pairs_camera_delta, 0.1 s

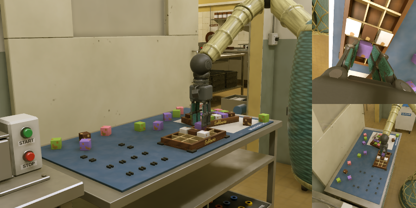R 185 68 1405, 3 98 20, -74 -11 66, 36. Camera 427, -2 -98 -19

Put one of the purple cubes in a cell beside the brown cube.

position x=+1 y=+18 z=+3 rotation rx=+0.0 ry=+0.0 rz=+0.1 grip=-1
